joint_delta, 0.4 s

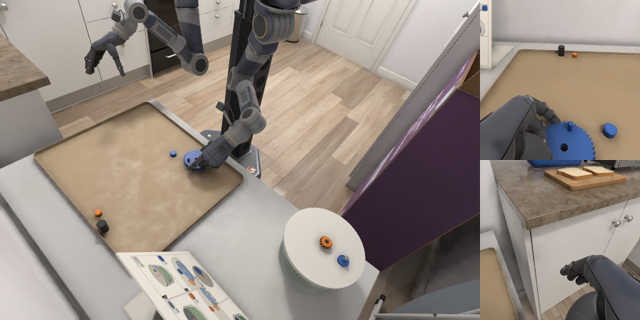R joints -65 18 69 129 -17 -90 41, 449 -199 159, 33 39 -86, 67 -74 -7, 96, tips 15 -12 123, 21 106 124, 4 106 125, -13 107 122, -28 104 102. L joints 78 -21 -32 114 37 -76 -19, 393 231 26, 22 -57 -79, -94 -35 -1, 54, tips 15 2 125, 15 -91 125, 7 -43 65, -10 -41 58, -22 -41 52. Torso joints 507. Base. Camera 786 674 726, -55 -37 -75, -68 72 14

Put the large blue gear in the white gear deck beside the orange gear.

L533542474598466448645485t499485501i501514500m500499498r499499499l500499499
